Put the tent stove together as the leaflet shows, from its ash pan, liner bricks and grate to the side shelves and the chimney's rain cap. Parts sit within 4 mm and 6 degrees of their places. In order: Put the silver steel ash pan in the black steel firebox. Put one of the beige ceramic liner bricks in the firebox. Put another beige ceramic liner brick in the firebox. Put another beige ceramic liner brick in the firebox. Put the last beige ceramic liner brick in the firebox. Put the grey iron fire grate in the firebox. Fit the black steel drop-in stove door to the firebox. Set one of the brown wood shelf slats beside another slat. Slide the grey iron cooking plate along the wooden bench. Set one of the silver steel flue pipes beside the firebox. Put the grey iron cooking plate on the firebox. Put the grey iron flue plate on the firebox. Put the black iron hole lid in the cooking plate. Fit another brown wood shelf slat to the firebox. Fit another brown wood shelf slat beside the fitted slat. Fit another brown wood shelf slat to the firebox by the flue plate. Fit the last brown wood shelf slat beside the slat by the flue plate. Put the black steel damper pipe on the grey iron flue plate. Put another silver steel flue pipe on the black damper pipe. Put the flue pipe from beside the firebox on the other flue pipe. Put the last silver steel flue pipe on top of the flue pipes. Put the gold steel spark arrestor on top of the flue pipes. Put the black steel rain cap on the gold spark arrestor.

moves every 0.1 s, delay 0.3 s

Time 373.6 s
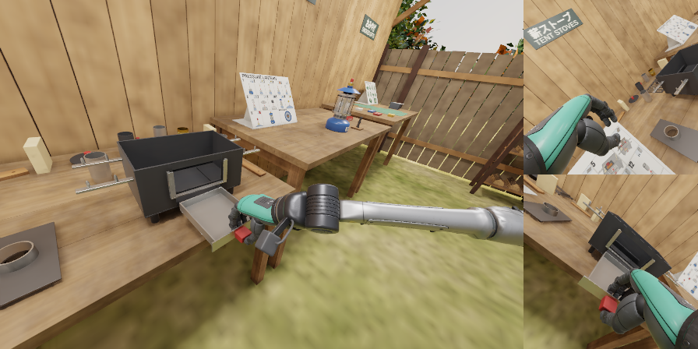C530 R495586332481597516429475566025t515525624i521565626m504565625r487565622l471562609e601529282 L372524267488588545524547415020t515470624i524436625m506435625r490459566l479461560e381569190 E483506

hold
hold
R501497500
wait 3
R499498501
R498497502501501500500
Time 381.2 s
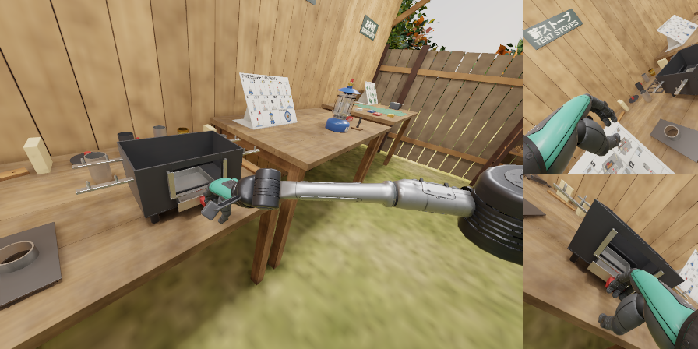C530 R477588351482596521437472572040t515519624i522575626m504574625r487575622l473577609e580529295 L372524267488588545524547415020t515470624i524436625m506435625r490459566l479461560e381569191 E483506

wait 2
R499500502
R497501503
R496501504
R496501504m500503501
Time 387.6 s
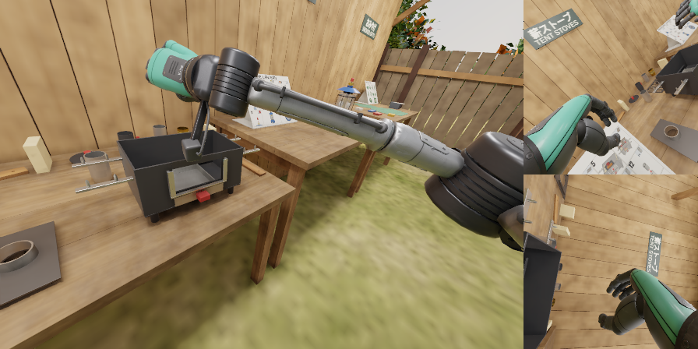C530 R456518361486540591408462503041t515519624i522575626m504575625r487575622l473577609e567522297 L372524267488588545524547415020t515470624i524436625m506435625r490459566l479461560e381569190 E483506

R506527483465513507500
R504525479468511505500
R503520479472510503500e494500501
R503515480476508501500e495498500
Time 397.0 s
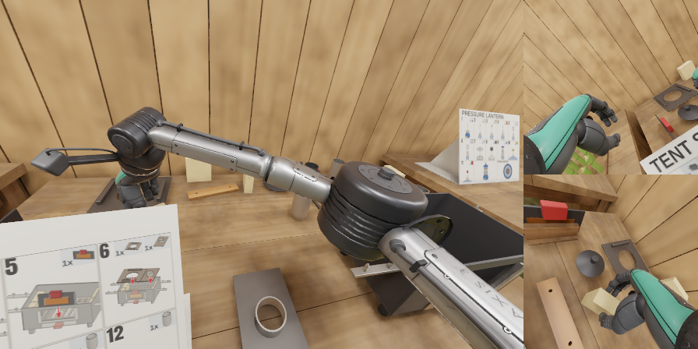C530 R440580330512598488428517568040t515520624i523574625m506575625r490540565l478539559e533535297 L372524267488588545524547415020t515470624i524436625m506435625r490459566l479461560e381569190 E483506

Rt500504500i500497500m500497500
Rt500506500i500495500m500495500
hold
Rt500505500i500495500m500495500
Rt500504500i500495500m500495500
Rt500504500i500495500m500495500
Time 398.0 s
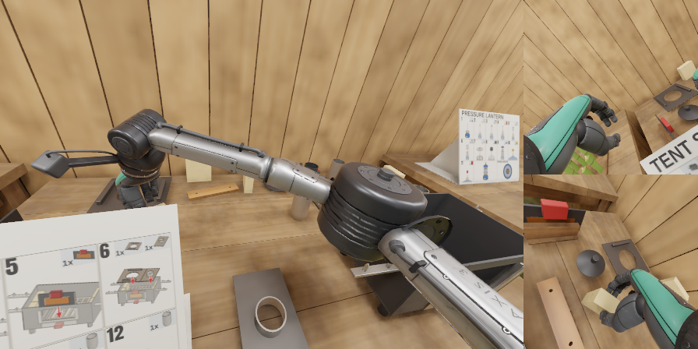C530 R440580330512598488428517568029t515524625i523569625m506569625r490540566l478539560e533535298 L372524267488588545524547415020t515470624i524436625m506435625r490459566l479461560e381569191 E483506

Rt504537484i498481494m499482492r500500497l501500497
Rr500500497l501500497
Rm499481492r500500497
Rt504535485r500500497l500500498
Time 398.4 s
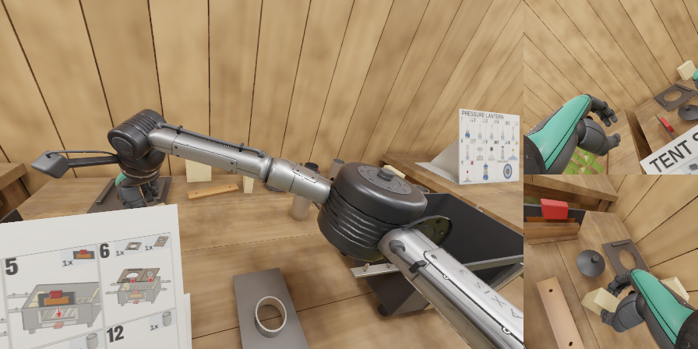C530 R440580330512598488428517568025t515528624i524568625m506568625r490540564l479539558e533535298 L372524267488588545524547415020t515470624i524436625m506435625r490459566l479461560e381569190 E483506

Rr500500497l500500498
hold
R501498500r500501497l500501498
R501496500
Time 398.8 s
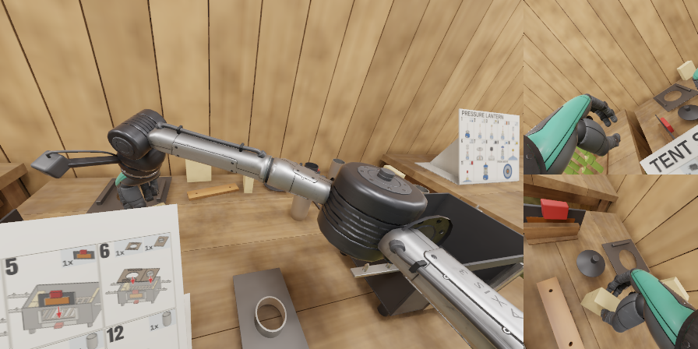C530 R440580330512599488428517568024t515528624i524567625m506568625r490540561l479539555e533535298 L372524267488588545524547415020t515470624i524436625m506435625r490459566l479461560e381569191 E483506

R500492500
R500485500i497481493r500501499l500501499
R500479500500499499500e498487498
R502474499500493499500
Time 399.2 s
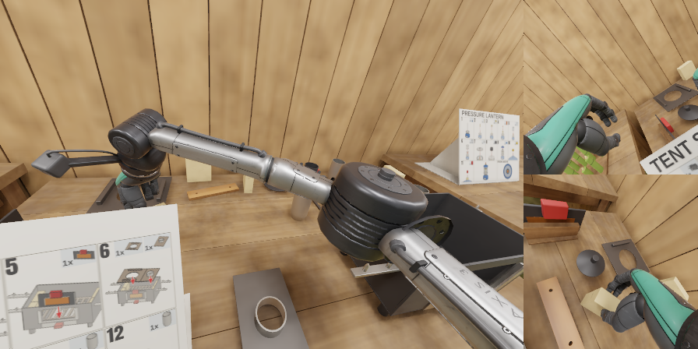C530 R440580330512598488428517568024t515528624i524567625m505567625r490541558l479540553e533535298 L372524267488588545524547415020t515470624i524436625m506435625r490459566l479461560e381569190 E483506

R505470497499486498500m500482492r499501499l500501499
R510465496498478498500
R513460495498472497500
R517458494498469497500
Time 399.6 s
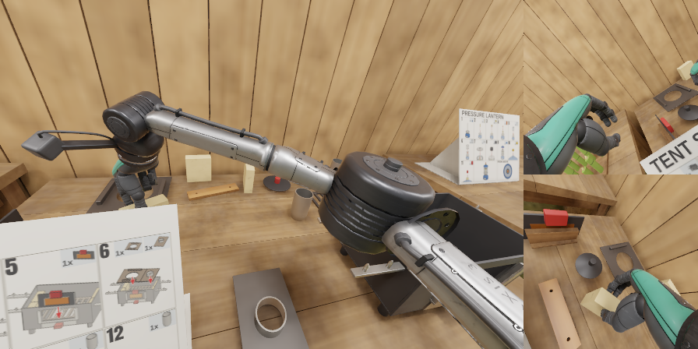C530 R440572330514598488426518565024t515528624i523567625m505567625r490541557l478541552e533531297 L372524267488588545524547415020t515470624i524436625m506435625r490459566l479461560e381569190 E483506

R518458492499467496500
R519459493499467496500
R519460492499467496500e493480494
R519461492499467496500e492479492
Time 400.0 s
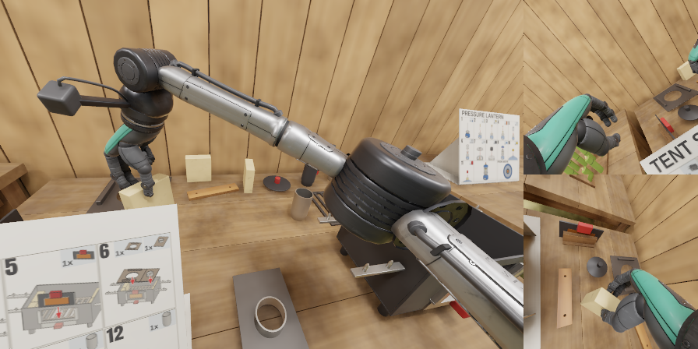C530 R445557328521598493409522534024t515528624i523567625m506567625r490542556l478542551e534526297 L372524267488588545524547415020t515470624i524436625m506435625r490459566l479461560e381569190 E483506

R520461492500467496500e490479491
R520464492501468496500e490481491
R520467492501470496500e493481490
R518477492501474496500e496485493
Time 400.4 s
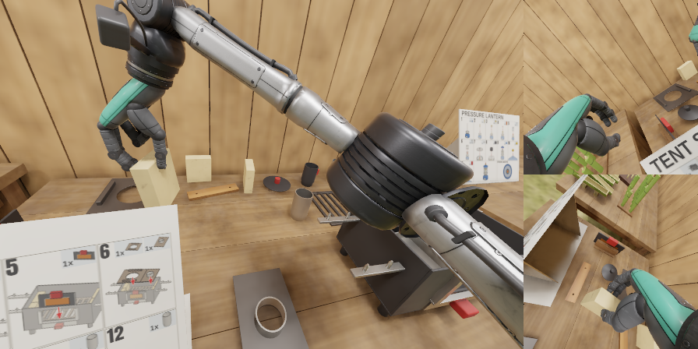C530 R453541326526596504404527489024t515528624i523567625m506567625r490542556l478542551e532519295 L372524267488588545524547415020t515470624i524436625m506435625r490459566l479461560e381569191 E483506

R515488493501479497500e502489497
R509497497500488498500
R504498499
hold
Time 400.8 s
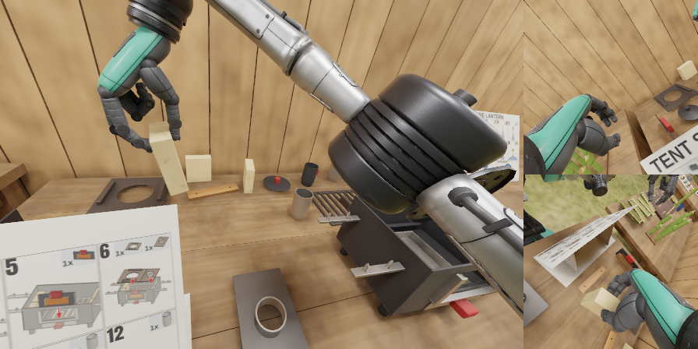C530 R461528323526595517418531452024t515528624i523567625m506567625r490542556l478542551e529512292 L372524267488588545524547415020t515470624i524436625m506435625r490459566l479461560e381569191 E483506

hold
hold
hold
Le500497493
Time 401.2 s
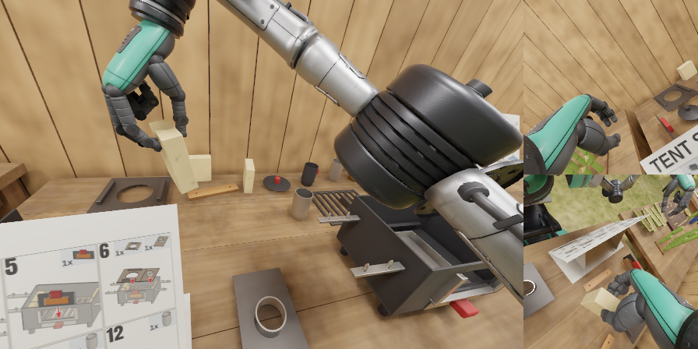C530 R463528322526595520425533443024t515528624i523567625m506567625r490542556l478542551e530511292 L372524267488588545524547415020t515470624i524436625m506435625r490459566l479461560e381569190 E483506

Le499493483
Le499489475
Le499487474
Le500486476
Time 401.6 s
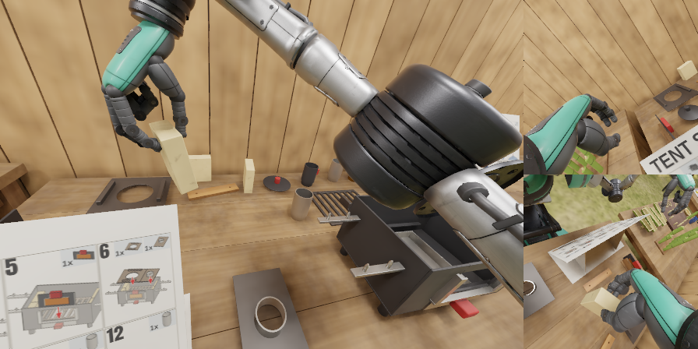C530 R463528322526595520424533443024t515528624i523567625m506567625r490542556l478542551e530511291 L371524267488588545524547415020t515470624i524436625m506435625r490459566l479461560e381569190 E483506

Le501487478
Le502487478
Le502487481
L501499500e502487483
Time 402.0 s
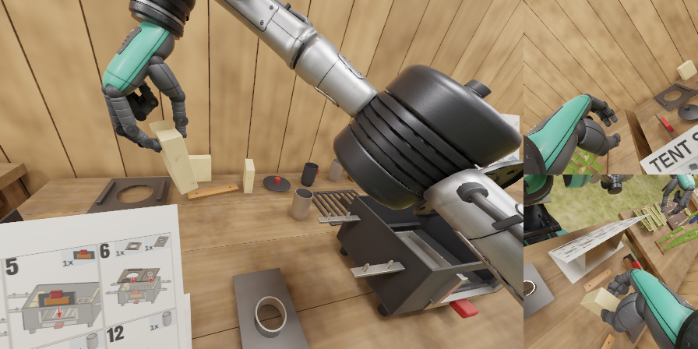C530 R463528322526595520424533443024t515528624i523567625m506567625r490542556l478542551e530511292 L371524267488588545524547415020t515470624i524436625m506435625r490459566l479461560e381564180 E483506

Le502487484
Le502487485
Le503487484
Le504487484
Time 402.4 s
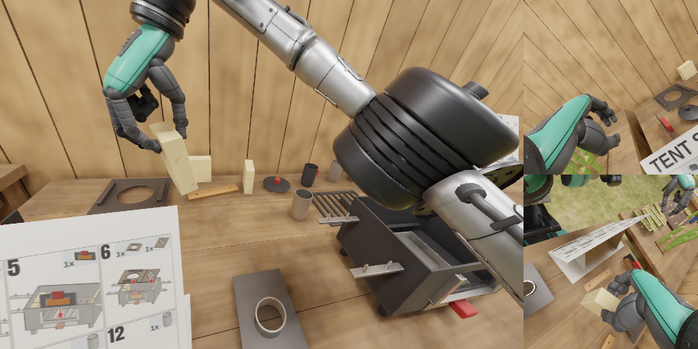C530 R463528322526595520424533443024t515528624i523567625m506567625r490542556l478542551e530511292 L371524267488588545524547415020t515470624i524436625m506435625r490459566l479461560e382559172 E483506

Le504486486
Le504487487
Le505485485
Le505485486
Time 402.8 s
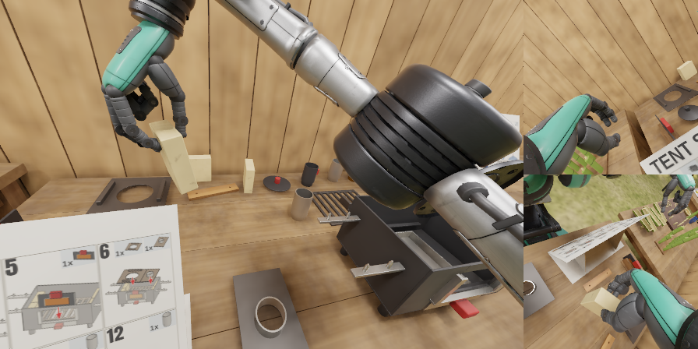C530 R463528322526595520424533443024t515528624i523567625m506567625r490542556l478542551e530511292 L371524267488588545524547415020t515470624i524436625m506435625r490459566l479461560e383553165 E483506

Le505485486
Re500499501 Le506485487
Le507483487
L501501500e507483488
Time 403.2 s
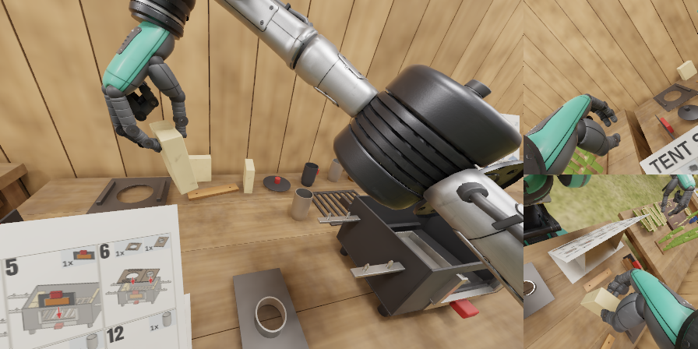C530 R463528322526595520424533443024t515528624i523567625m506567625r490542556l478542551e530511291 L371524267488588545524547415020t515470624i524436625m506435625r490459566l479461560e385547160 E483506

R500498500 Le507483489
hold
hold
hold
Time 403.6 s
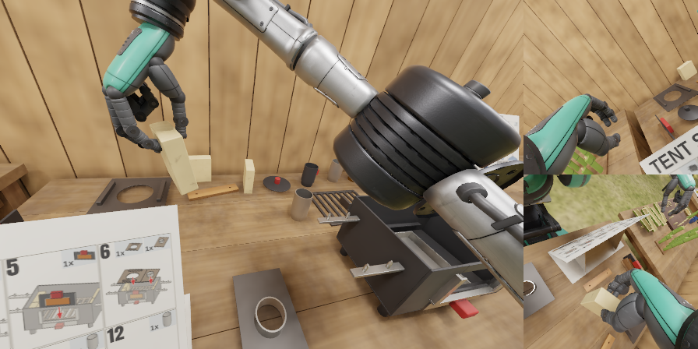C530 R463528322526595520424533443024t515528624i523567625m506567625r490542556l478542551e530511292 L372524267488588545524547415020t515470624i524436625m506435625r490459566l479461560e387541155 E483506

hold
B501498496
B502494487
B504489474
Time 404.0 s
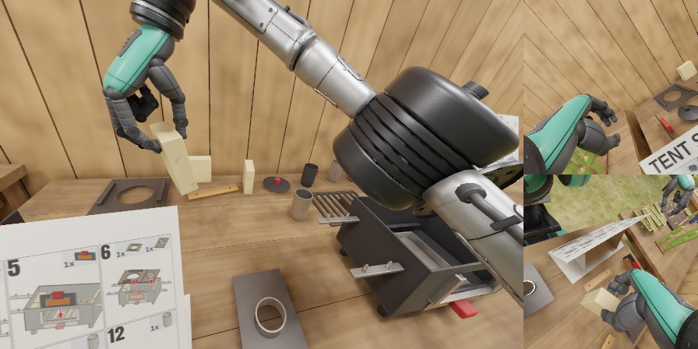C530 R463528322526595520424533443024t515528624i523567625m506567625r490542556l478542551e530511292 L372525267488588545524547415020t515470624i524436625m506435625r490459566l479461560e388538153 E483506

B506484463
B508479452
B509475443
B510472434
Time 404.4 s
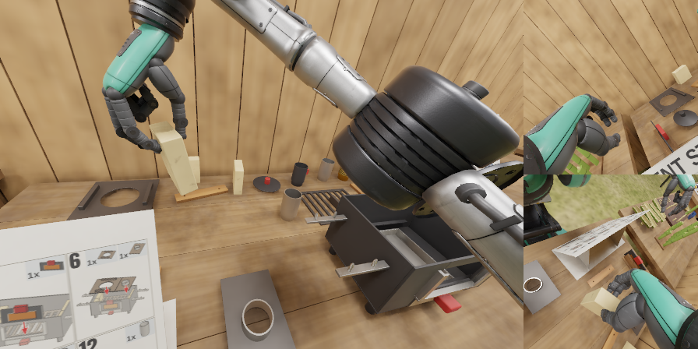C530 R463528322526594520425533443024t515528624i523567625m506567625r490542556l478542551e528511292 L372525267488588546524547415020t515470624i524436625m506435625r490459566l479461560e388539151 E483506

B510469427
B511466421
Rt503534485i498480493r500501500 B511464418
B512463417
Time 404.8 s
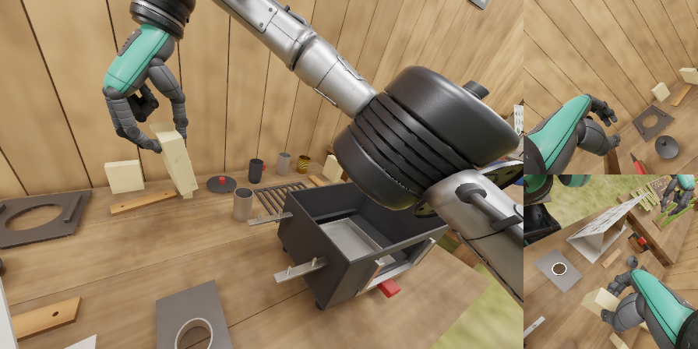C530 R463528322526594520424533443024t515528624i523567625m506567625r490542556l478542551e526511291 L372525267488588545524547415020t515470624i524436625m506435625r490459566l479461560e388538149 E483506

B512463417
B512465419
B511467423
B510469429
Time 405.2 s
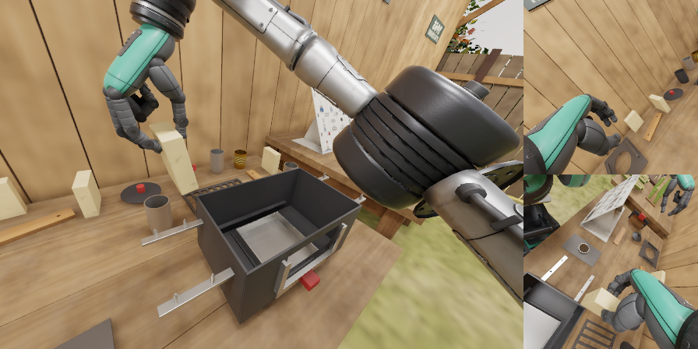C530 R463528322526595520424533443024t515528624i523567625m506567625r490543556l478542551e525511291 L372525267488588545524547415020t515470624i524436625m506435625r490459566l479461560e388538148 E483506

B509472436
B508476444
R500498498501500500500 B507481454
B506485466
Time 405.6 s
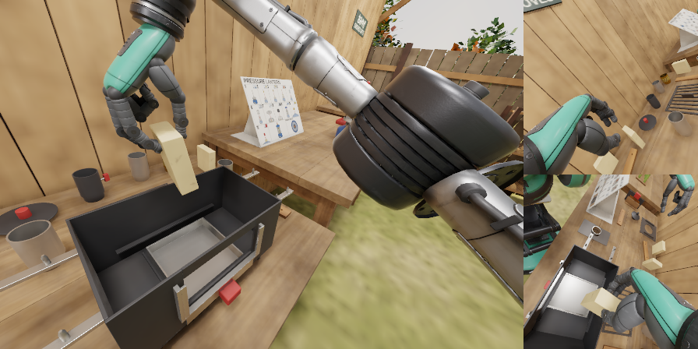C530 R463528322526595520424533443024t514528624i523567625m506567625r490543556l478542551e526511291 L371525267488588545524547415020t515470624i524436625m506435625r490459566l479461560e388538149 E483506

B504490478
B502496490
hold
hold
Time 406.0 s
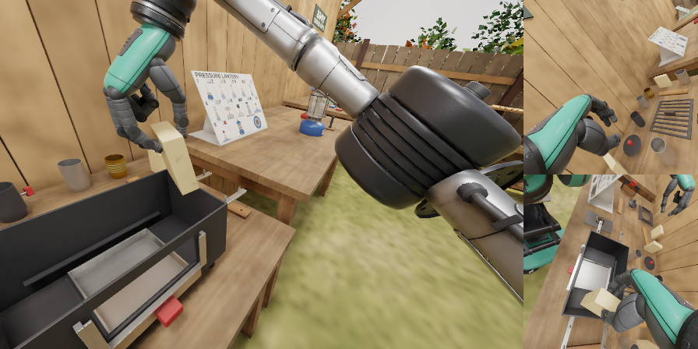C530 R463528322526595520424533443024t514528624i523567625m506567625r490543556l478542551e529511291 L371524267488588545524547415020t515470624i524436625m506435625r490459566l479461560e388538152 E483506

R499499499
hold
hold
hold
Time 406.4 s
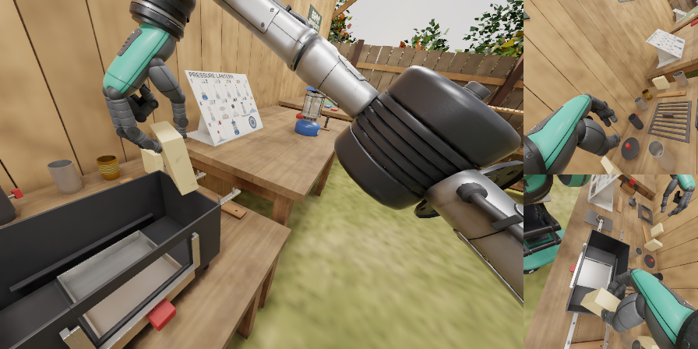C530 R463528322526594520424533443024t514528624i523567625m506567625r490543556l478542551e531511292 L372525267488588545524547415020t515470624i524436625m506435625r490459566l479461560e389539153 E483506

hold
hold
hold
R503500498500495499500
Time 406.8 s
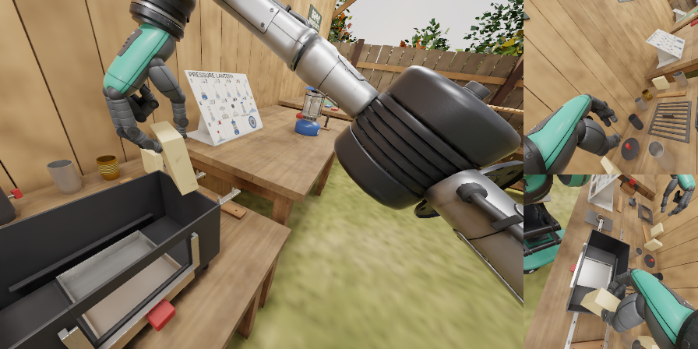C530 R463528322526594520424533443024t514528624i523567625m506567625r490543556l478542551e531511292 L371525267488588545524547415020t515470624i524436625m506435625r490459566l479461560e388538153 E483506

R507502496501489499500e507497502
R511505495501482499500e512493501 Le500499500
R513506495501479498500e512494501
R511507495501481498500e510497501
R508506496501486499500e508497502
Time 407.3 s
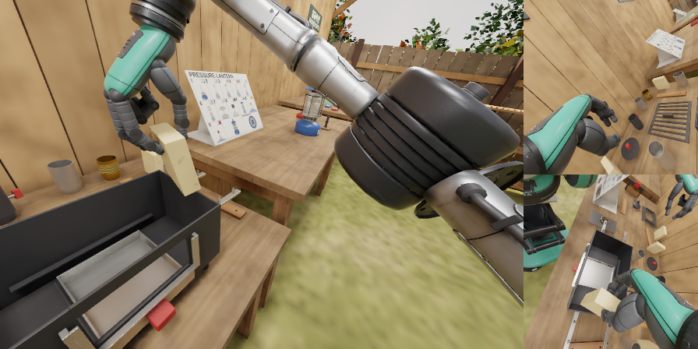C530 R464529322525594522429534438024t514528624i523567625m506567625r490543556l478542551e531511292 L371525267488588545524547415020t515470624i524436625m506435625r490459566l479461560e388539153 E483506

R505504497500492499500e506497500
hold
R500499499
Rt504534486m500481491
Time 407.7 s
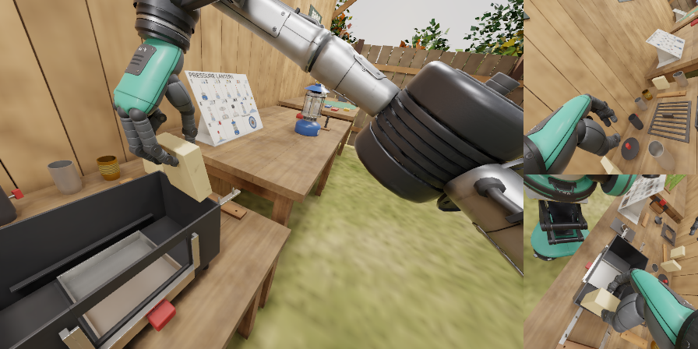C530 R468532320520593530448537423024t514528624i523567625m506567625r490543556l478542551e536509293 L371525267488588545524547415020t515470624i524436625m506435625r490459566l479461560e388539153 E483506

hold
R500501499500500501500
R501510498498500503500
R503521498497499505500
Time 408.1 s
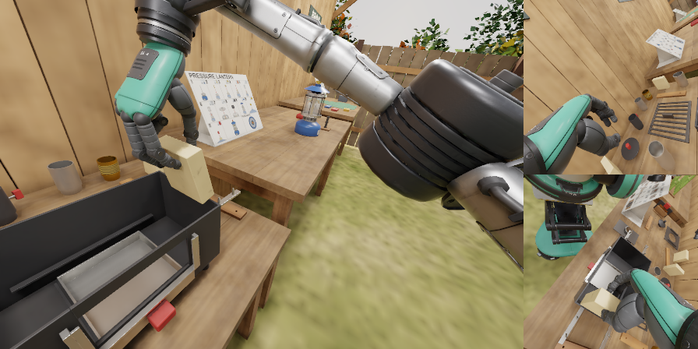C530 R469532320520593531450537422024t515528624i523567625m506567625r490543556l478542551e536509293 L371525267488588545524547415020t515470624i524436625m506435625r490459566l479461560e388539153 E483506

R504531499497499505500
R504537500
R504539500e516516507
R504538499
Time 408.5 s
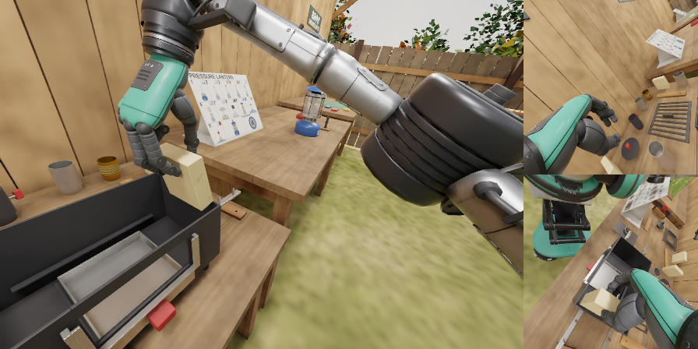C530 R469537320517594529449533421024t515528624i523567625m507567625r490543556l478542551e540512295 L371525267488588545524547415020t515470624i524436625m506435625r490459566l479461560e388539153 E483506

R504532499t505535485
R504527499
R502524499
R501524499
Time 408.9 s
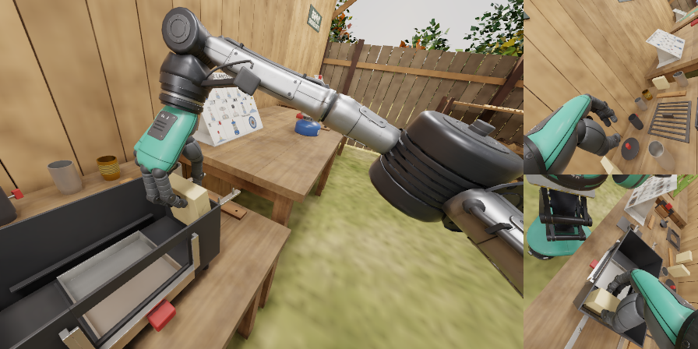C530 R470552320514595528449531420024t515528624i523567625m507567625r490543556l478542551e547519298 L371525267488588545524547415020t515470624i524436625m506435625r490459566l479461560e388539153 E483506

R501521499
R501517499
R501511499
R501507499
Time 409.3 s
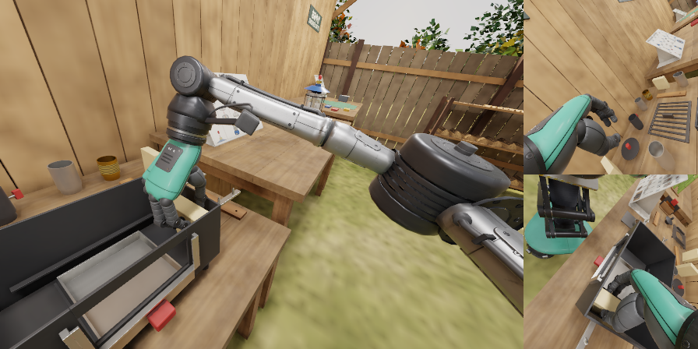C530 R471564320514595528449531420024t515528624i523567625m507567625r490543556l478542551e549525299 L371525267488588545524547415020t515470624i524436625m506435625r490459566l479461560e388539153 E483506

R501503499
hold
hold
R500499500500500500500t507535485
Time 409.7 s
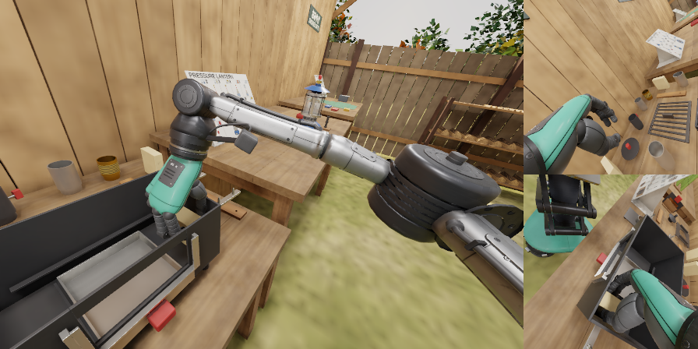C530 R471569320514595528449531420024t514528624i523567625m507567625r490543556l478542551e550528300 L371525267488588545524547415020t515470624i524436625m506435625r490459566l479461560e388539153 E483506

hold
hold
hold
hold
hold
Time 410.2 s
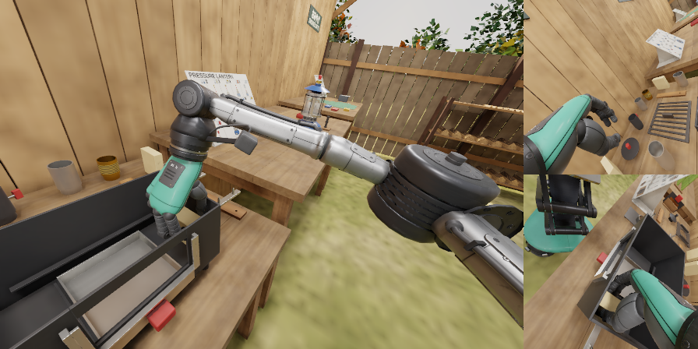C530 R471569320514595528449532420024t516528624i523567625m507567625r490543556l478542551e550528300 L371525267488588545524547415020t515470624i524436625m506435625r490459566l479461560e388539153 E483506

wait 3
R500500499t502519494i499490497m499490496
Rt499500500i500499500m500499500
R501500498t500499500i500501500m500501500
Rt501499500i500502500m500502500
Rt501500500i500503500m500502500
Rt501499500i500503500m500503500
Rt501495500i500503500m500503500r500498503l501498502
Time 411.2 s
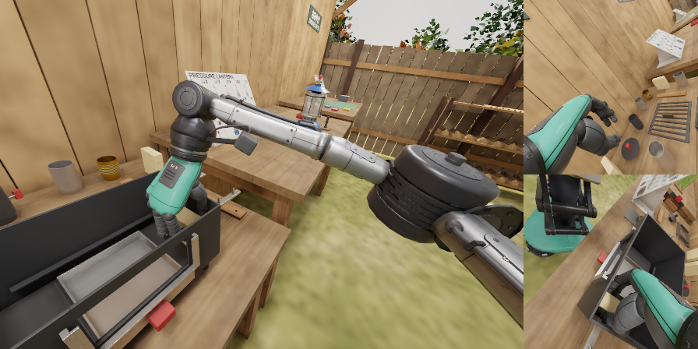C530 R471570320514595528449531420028t515525624i524567625m507568625r490543556l478542551e550528300 L371525267488588545524547415020t515470624i524436625m506435625r490459566l479461560e388539153 E483506

Rr500497504l500499503
Rm499501500r500498506l501498506
Rt501496500l500500504
Rl500500502
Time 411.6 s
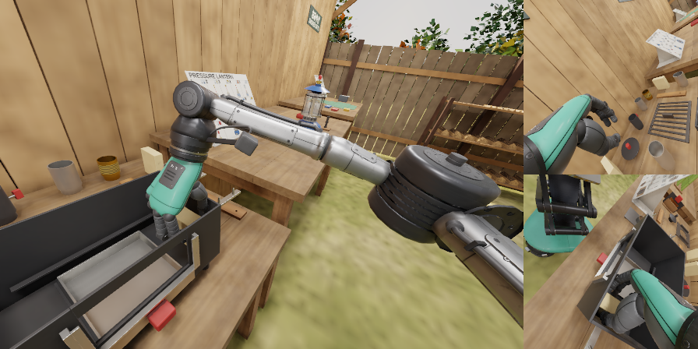C530 R471570320514595528449531420033t514523624i524571625m507571625r490542557l478541551e551528300 L371525267488588545524547415020t515470624i524436625m506435625r490459566l479461560e388539153 E483506

Rr500500502l500500502
Rt501496500r500500502
Rr500500502
R501497501t502495500r500500502l501500501
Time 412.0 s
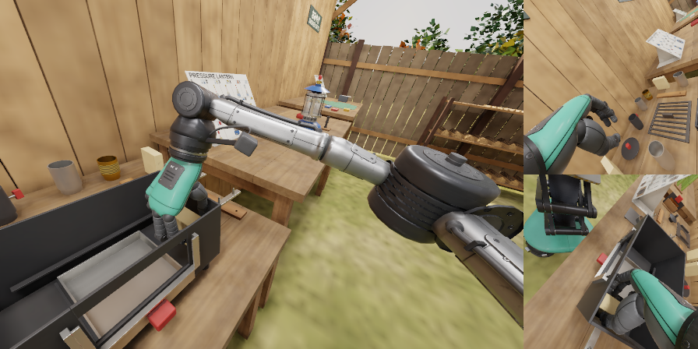C530 R471570319514595528449531420035t515522624i524572625m506572625r490540563l478540557e551528300 L371525267488588545524547415020t515470624i524436625m506435625r490459566l479461560e388539153 E483506

R501493501
R501488501
R501483502t501495501l500499501
R501475501t500495501
R500465499
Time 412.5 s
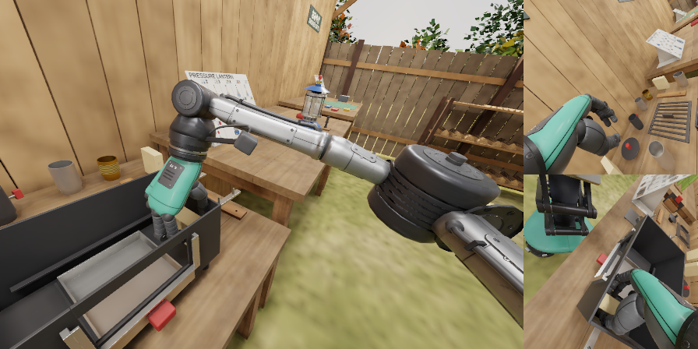C530 R471569319514595528449531420035t516522624i524572625m506572625r490540566l479540559e550528300 L371525267488588545524547415020t515470624i524436625m506435625r490459566l479461560e388539153 E483506

R498457495t499497500e491480496
R495453492e488476494
R495452491t499502500e486475493
R496454492t499503500e487478492
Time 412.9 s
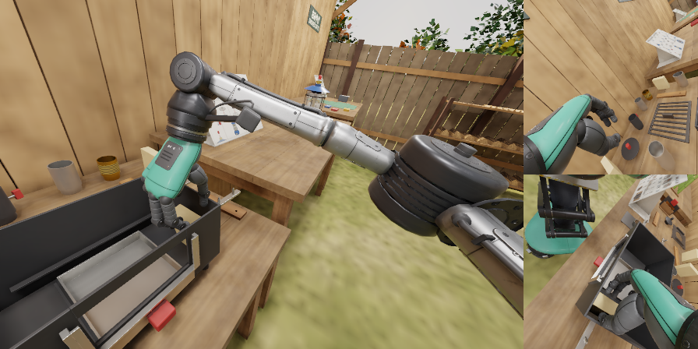C530 R471559319514595528449531420037t516520625i524572625m506572625r490540566l479539560e549524299 L371525267488588545524547415020t515470624i524436625m506435625r490459566l479461560e388539153 E483506

R501461496500504500500e493481493
R509471501500510500500t500502500
R520480506499517500500
R531488511499524500500
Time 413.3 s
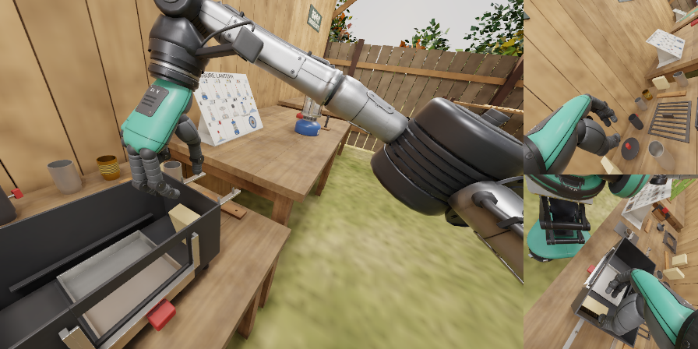C530 R470540316514595528449531420038t515519625i524572625m506572625r490540566l479539560e544515296 L371525267488588545524547415020t515470624i524436625m506435625r490459566l479461560e388539153 E483506

R537493512500529500500
R540498513500532500500e545500498
R540500512499532501500e546499495
R540502513499532501500
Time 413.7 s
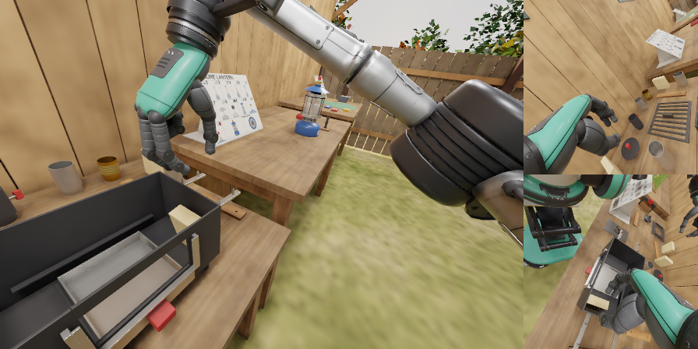C530 R477531318520595523432530433036t515521625i524572625m506572625r490540566l479539560e550511296 L371525267488588545524547415020t515470624i524436625m506435625r490459566l479461560e388539153 E483506

R541502513500531501500
R541504513500532501500
R541504513500532501500
R541504513500532501500
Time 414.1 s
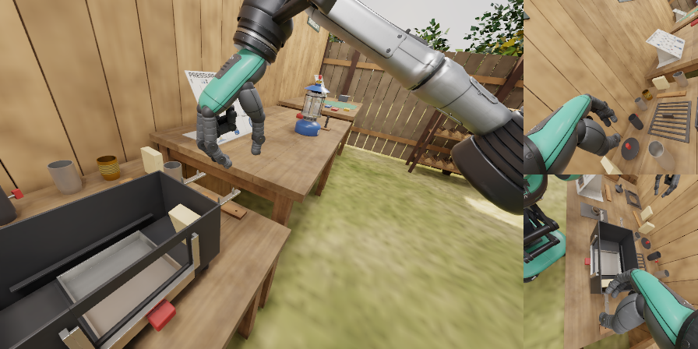C530 R493531322527596512409529469036t515521625i524572625m506572625r490540566l479539560e569511294 L371525267488588545524547415020t515470624i524436625m506435625r490459566l479461560e388539153 E483506

R541504512500531501500e535504483
R541505512500531501500e531503483
R541507512500531500500e529506483
R540511512501531500500e527508483
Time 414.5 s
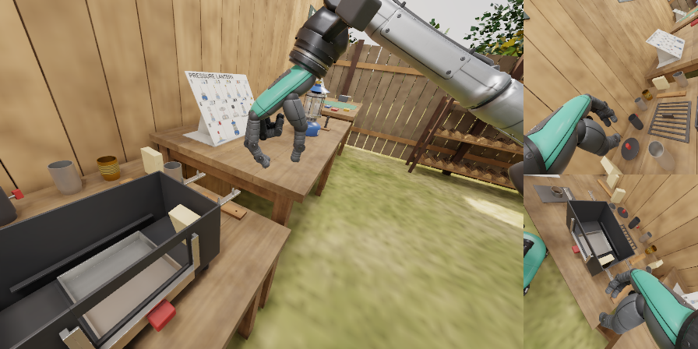C530 R510533327527596499405527512036t515521625i524572625m506572625r490540566l479539560e585514289 L371525267488588545524547415020t515470624i524436625m506435625r490459566l479461560e388539153 E483506

R535515511501527500500
R526520508501521500500
R516517505500514500500
R507509502
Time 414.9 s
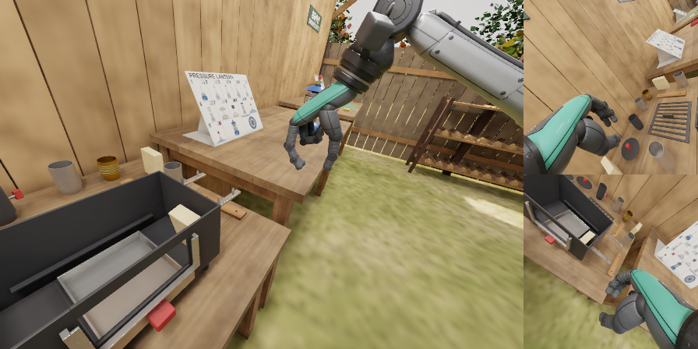C530 R527536332523596487419526552036t515521625i524572625m506572625r490540566l479539560e598517282 L371525267488588545524547415020t515470624i524436625m506435625r490459566l479461560e388539153 E483506

hold
hold
hold
R500500499
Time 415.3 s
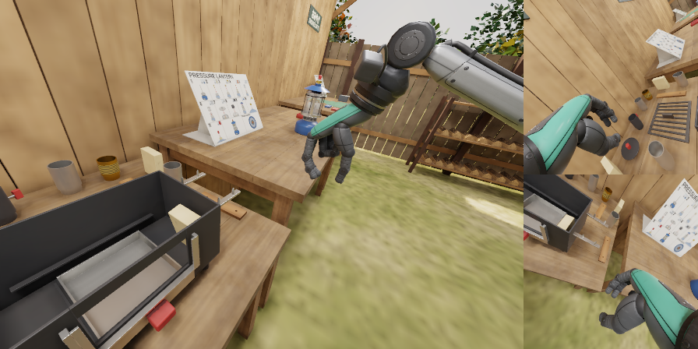C530 R535542334519597482432526569036t515521625i524572625m506572625r490540566l479539560e603520278 L371525267488588545524547415020t515470624i524436625m506435625r490459566l479461560e388539153 E483506

B500499502
B500497507
B501494515
B502490523
B502486532
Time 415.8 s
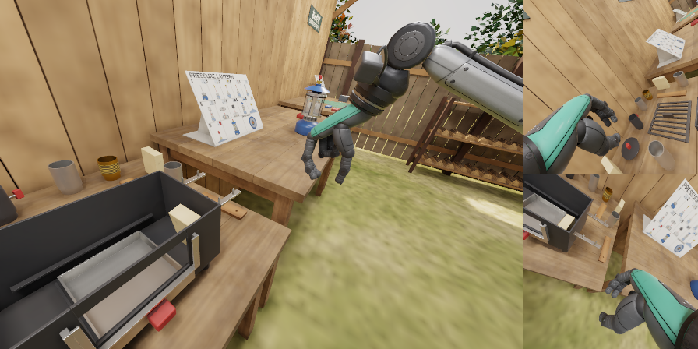C530 R535542334519597483432526569036t515521625i524572625m506572625r490540566l479539560e603520278 L371525267488588545524547415020t515470624i524436625m506435625r490459566l479461560e388539153 E483506

B503483539
B503480547
B504477554
B505474561
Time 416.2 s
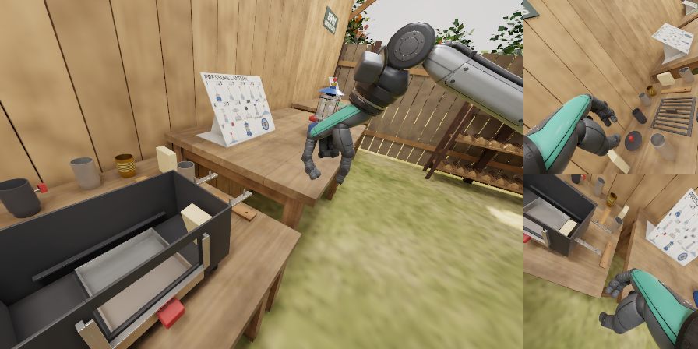C530 R535542334519597482432526568036t515521625i524572625m506572625r490540566l479539560e604520277 L371525267488588545524547415020t515470624i524436625m506435625r490459566l479461560e387538155 E483506

B506472567
B506470572
B506468577
B507466580
